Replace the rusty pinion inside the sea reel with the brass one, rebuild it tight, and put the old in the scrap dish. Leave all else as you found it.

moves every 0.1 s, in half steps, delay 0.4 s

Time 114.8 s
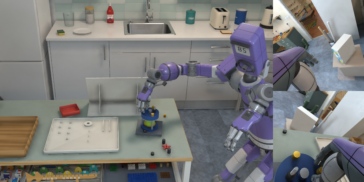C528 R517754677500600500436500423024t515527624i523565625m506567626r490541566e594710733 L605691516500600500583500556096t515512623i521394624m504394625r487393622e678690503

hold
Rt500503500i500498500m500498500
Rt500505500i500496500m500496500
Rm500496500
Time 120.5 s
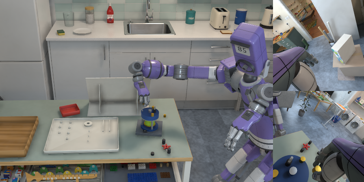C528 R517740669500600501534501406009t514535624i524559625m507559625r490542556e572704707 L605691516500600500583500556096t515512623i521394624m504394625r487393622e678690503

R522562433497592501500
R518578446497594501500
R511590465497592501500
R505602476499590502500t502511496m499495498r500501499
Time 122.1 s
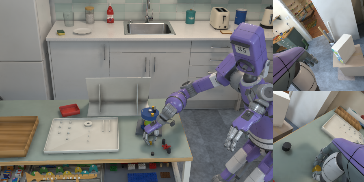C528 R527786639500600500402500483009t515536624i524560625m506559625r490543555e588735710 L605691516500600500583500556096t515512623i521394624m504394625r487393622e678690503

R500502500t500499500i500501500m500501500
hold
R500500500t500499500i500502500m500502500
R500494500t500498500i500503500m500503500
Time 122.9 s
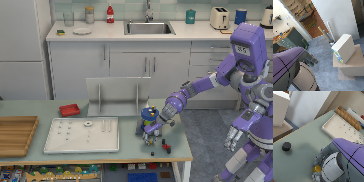C528 R527786639500600500402500483013t515534624i524561625m506561625r490543555e588735710 L605691516500600500583500556096t515512623i521394624m504394625r487393622e678690503

R499396502t500498500r500498507e476458508
R501396507501498498500r500498507e475454510
R502394514500498500500t500498500r500499505
R502396523500496500500
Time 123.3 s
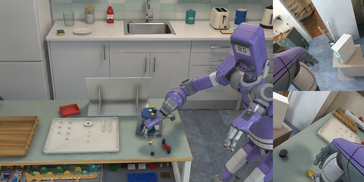C528 R527775639500600500402500483020t515530624i524565625m506565625r490543556e587733711 L605691516500600500583500556096t515512623i521394624m504394625r487393622e678690503

R504412547
R505434570501498498500r500500501
R508460587501498498500
R507480593
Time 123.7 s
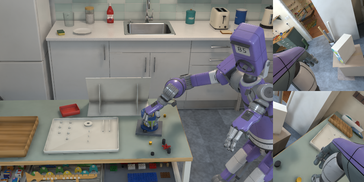C528 R527756641500600500402500481022t514529624i524565625m506565625r490540564e582724713 L605691516500600500583500556096t515512623i521394624m504394625r487393622e678690503

R506496577500498500500
R503500555
R502502528
hold
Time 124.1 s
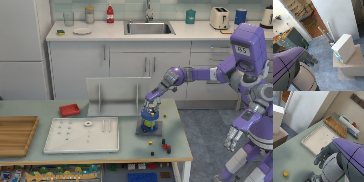C528 R528741656500600500402500479023t514528624i524565625m506565625r490540566e586716723 L605691516500600500583500556096t515512623i521394624m504394625r487393622e678690503

hold
hold
R500500500
hold
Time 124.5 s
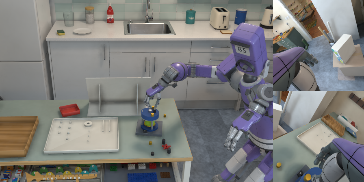C528 R529741666500600500402500478023t514528624i524565625m506565625r490540566e594711732 L605691516500600500583500556096t515512623i521394624m504394625r487393622e678690503

hold
R500502500
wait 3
R502518501505498498500
R502538501512498495500
R501554498514500494500e489512486
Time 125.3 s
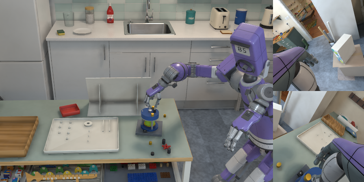C528 R529741666500600500402500478023t514528624i524565625m506565625r490540566e594711732 L605691516500600500583500556096t515512623i521394624m504394625r487393622e678690503

R501556498516500495500
R501546498516500495500
R501532498514500494500
R499514497508500497500
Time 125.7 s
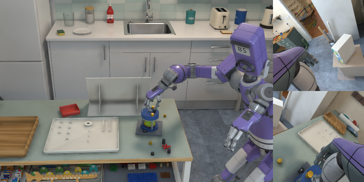C528 R529744667502600504403503478023t514528624i524565625m506565625r490540566e593713732 L605691516500600500583500556096t515512623i521394624m504394625r487393622e678690503

hold
Ri500501501
hold
R499502502
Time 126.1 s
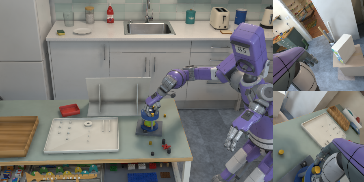C528 R529754667506599515403510478023t514528624i524565625m506565625r490540566e591716728 L605691516500600500583500556096t515512623i521394624m504394625r487393622e678690503

R493502510
R493504519
R506504528i500502501
R523504525503500499500i500503501
R528504489
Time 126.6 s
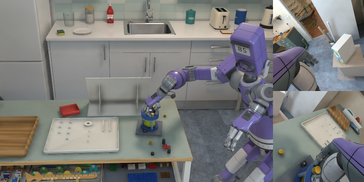C528 R529754667506599516403509478022t514528624i524564625m506565625r490540566e590716727 L605691516500600500583500556096t515512623i521394624m504394625r487393622e678690503

R522508453
R498508450i500495499
R479508476i500493498m501499500
R474502516i500497499
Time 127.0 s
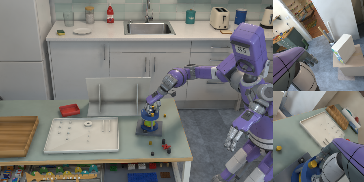C528 R531754671505599516403509479025t514528624i524570627m506565625r490540566e593714731 L605691516500600500583500556096t515512623i521394624m504394625r487393622e678690503

R482498545m501499500
R505500547
R526502533
R530504497i496491498
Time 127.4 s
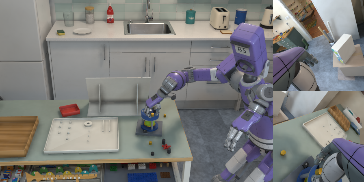C528 R529755664506598517403510479023t514528624i523566625m506566625r490540566e589717725 L605691516500600500583500556096t515512623i521394624m504394625r487393622e678690503

R522506464i494484497m500501500
R498504463i493480496
R477502479i495485497
R472500515i499499500m500495499
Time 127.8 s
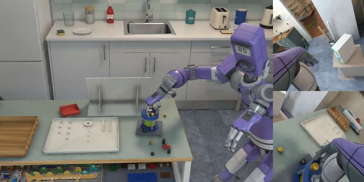C528 R531754669505599515403509477031t514527624i530581627m507565625r490540566e593715730 L605691515500600500583500556096t515512623i521394624m504394625r487393622e678690503

R483500543i501505502m500498500e516480526
R508500547i502507502
R528500525
R532502480i501503501
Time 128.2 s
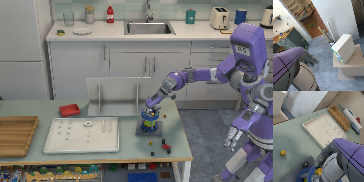C528 R529754664506598517403510478021t514527624i522559623m507567625r490540566e589718725 L605691516500600500583500556096t515512623i521394624m504394625r487393622e678690503

R523504445
R499506444
R479506474499498497500i501494499
R474502516
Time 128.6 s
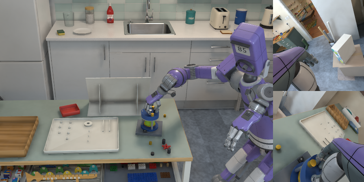C528 R531754671506598517403509479024t515528624i523568626m507565625r490540566e593714731 L605691516500600500583500556096t515512623i521394624m504394625r487393622e678690503

R482500545
R506500546
R526500533i498497499
R530502495i495491498
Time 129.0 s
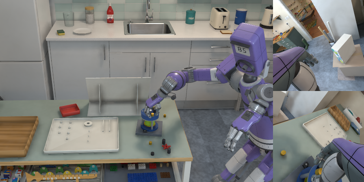C528 R529755664506598517403510479024t515528624i524566626m507566625r490540566e589717725 L605691516500600500583500556096t515512623i521394624m504394625r487393622e678690503

R522504462i493483497
R497504461i493480497
R478502478i495485497
R474500516i499500500e498490504
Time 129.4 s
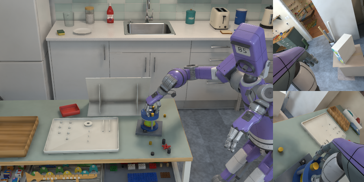C528 R530754669505599515403509477030t515527624i530579627m507565625r490540566e593715730 L605691515500600500583500556096t515512623i521394624m504394625r487393622e678690503

R484500546i501505501
R507500548
R528500525i502504501
R531502478
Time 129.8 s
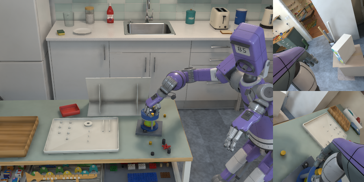C528 R529754664506598516403510478020t515527624i522559624m507566626r490540566e589718725 L605691516500600500583500556096t515512623i521394624m504394625r487393622e678690503

R522502444i501501501
R499504444
R478504473i501494499
R472502515i500498500
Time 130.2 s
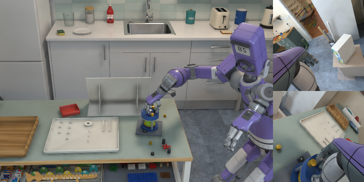C528 R531754672506598516403509479024t515528624i523567625m507565625r490540566e593714731 L605691516500600500583500556096t515512623i521394624m504394625r487393622e678690503

R482500545
R508500547i499500500
R527500531
R531502496i495491498
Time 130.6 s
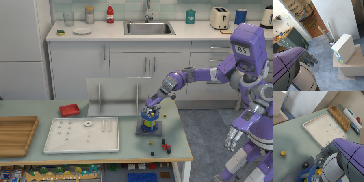C528 R530754664506598517403510479024t515528624i524567626m507566626r490540566e589717725 L605691516500600500583500556096t515512623i521394624m504394625r487393622e678690503

R522504462i493482497
R497504461i493479496
R477502479i496484496e479504476
R474500516i500499500e498490504
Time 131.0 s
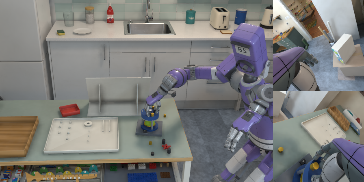C528 R531754669505599515403509477031t515527624i530581627m507565625r490540566e593715730 L605691515500600500583500556096t515512623i521394624m504394625r487393622e678690503

R483500543i502505501
R506500546i502507502
R528498525
R533500479
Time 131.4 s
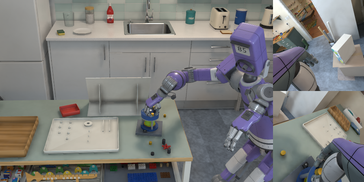C528 R529754664506598516403510478020t515527624i522559623m507566626r490540566e589717726 L605691516500600500583500556096t515512623i521394624m504394625r487393622e678690503

R522502444
R497504445
R479504471i500493499
R481502502
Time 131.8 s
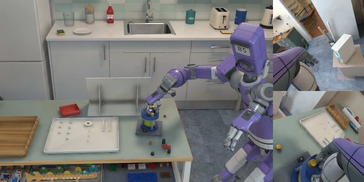C528 R531754672506598516403509479024t515528624i524569626m507565625r490540566e593714731 L605691516500600500583500556096t515512623i521394624m504394625r487393622e678690503

R495502520i500499500
hold
R502502505i500501500
hold
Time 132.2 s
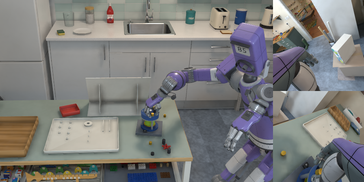C528 R530754664506598516403510479024t515528624i524566625m507566626r490540566e589718725 L605691516500600500583500556096t515512623i521394624m504394625r487393622e678690503

hold
R494500513i499499500
R492498525
R504498536i498499500
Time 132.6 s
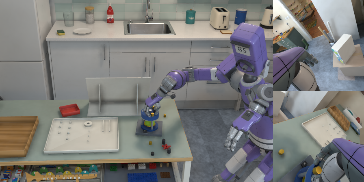C528 R529754666506598516403510478023t515527624i524566625m507565625r490540566e590717727 L605691516500600500583500556096t515512623i521394624m504394625r487393622e678690503

R517500538
R521502508i495496499
R513504473i493490498
R494504468i493485497
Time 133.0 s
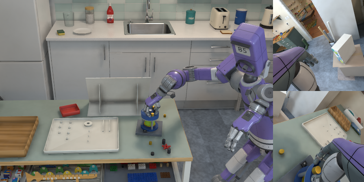C528 R529754667506599515403510477024t515527624i527567626m507565625r490540566e591716728 L605691515500600500583500556096t515512623i521394624m504394625r487393622e678690503

R478504482i495485497e477504475
R472500515i500497499
R481498542i502503501
R506500546
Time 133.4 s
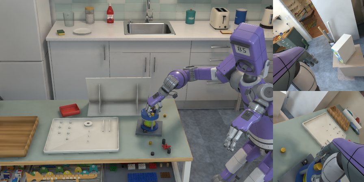C528 R532754666506599516403509478027t515527624i524569626m506570626r490540566e592716729 L604691516500600500583500556096t515512623i521394624m504394625r487393622e678690503

R528500525
R532502480i501502501
R521502445
R497504443
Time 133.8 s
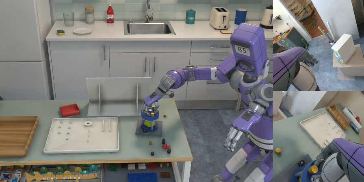C528 R528754670506598516403510478022t515527624i523563625m507565625r490540566e591716728 L605691516500600500583500556096t515512623i521394624m504394625r487393622e678690503

R478506473i501493499
R475502514m500497499
R484498546i500499499
R506500546
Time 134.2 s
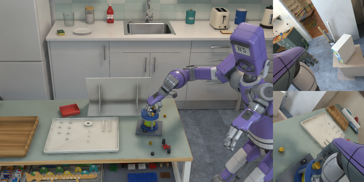C528 R532754666505598516403509479026t515528624i524570626m506568626r490540566e592716729 L604691516500600500583500556096t515512623i521394624m504394625r487393622e678690503

R526502533
R530502497i494490498
R521504463i492482497
R496504462i492478496e471514465
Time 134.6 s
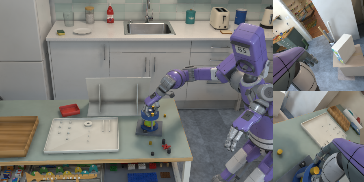C528 R528754667506599516403510477025t515527624i526569626m506565625r490540566e590716727 L605691516500600500583500556096t515512623i521394624m504394625r487393622e678690503

R477502479i495482496
R474500516i500498500m501496499
R483500543i502505502
R506500546i502507502
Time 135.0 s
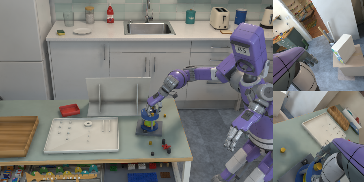C528 R532754666505599516403509478026t515527624i524568625m505569626r490540566e592717729 L604691516500600500583500556096t515512623i521394624m504394625r487393622e678690503

R528500525
R532500480
R521500445i500501500
R497502443i501497500m500501500
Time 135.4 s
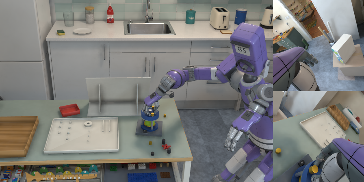C528 R528754670506598516403510478021t515528624i523563625m507565625r490540566e591716728 L605691516500600500583500556096t515512623i521394624m504394625r487393622e678690503

R478504473i501493499
R474502516m500496499
R481500546m500498500
R505500547m500499500
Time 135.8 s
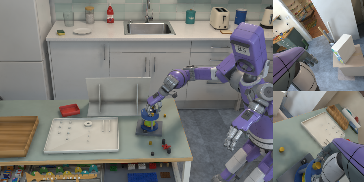C528 R532754668505599516403509479026t515528624i523572626m507566625r490540566e592716729 L605691516500600500583500556096t515512623i521394624m504394625r487393622e678690503

R528500525
R531500478e499498502
R521500445i499500500
R497504443
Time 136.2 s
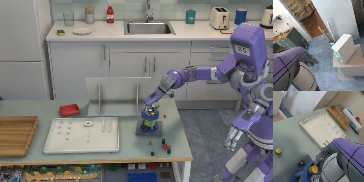C528 R528754668506598516403510478023t515527624i524565625m506565625r490540566e591716727 L605691516500600500583500556096t515512623i521394624m504394625r487393622e678690503

R477504475i500492499
R472502515i500498500
R482498545
R506500546
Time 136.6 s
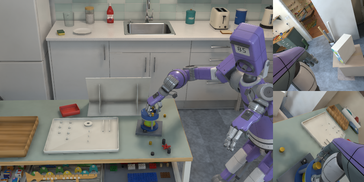C528 R532754666505598517403509479027t515527624i524569626m506569626r490540566e591716729 L604691516500600500583500556096t515512623i521394624m504394625r487393622e678690503

R528500525
R533500479
R521502445i501501500
R497502445i501497499
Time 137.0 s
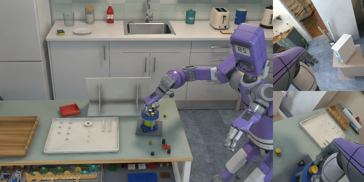C528 R528754668506598516403510478023t515527624i523565625m507566625r490540566e591716728 L605691516500600500583500556096t515512623i521394624m504394625r487393622e678690503

R478504473i501492499
R472502515
R482500545i500499500
R506500546
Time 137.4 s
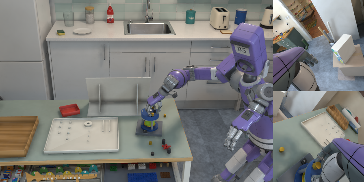C528 R532754666505598517403509479027t515527624i524570626m506569626r490540566e592716729 L604691516500600500583500556096t515512623i521394624m504394625r487393622e678690503

R529500523i500501500
R530500479e502498501
R521502445e476514472
R497502443
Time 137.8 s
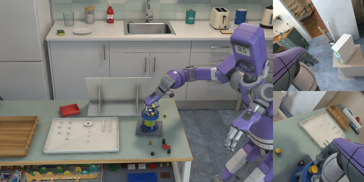C528 R528754670506598516403510479023t515527624i524565625m507566625r490540566e591716728 L605691516500600500583500556096t515512623i521394624m504394625r487393622e678690503

R479504471i500492499
R481502502i500498499m500496499
R493502519
R500504518i500501500
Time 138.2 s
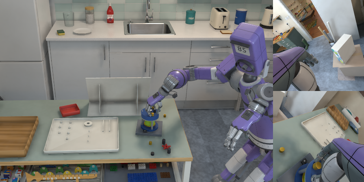C528 R532754666505598517403509479027t515527624i524569626m506569626r490540566e592716729 L604691516500600500583500556096t515512623i521394624m504394625r487393622e678690503

R501502507
hold
hold
R496502509
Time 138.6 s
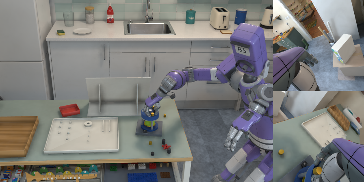C528 R529754666506598516403510479023t515527624i524565625m506565625r490540566e590717726 L605691516500600500583500556096t515512623i521394624m504394625r487393622e678690503

R494500517i500502501
R507500526
R522500522
R528502489
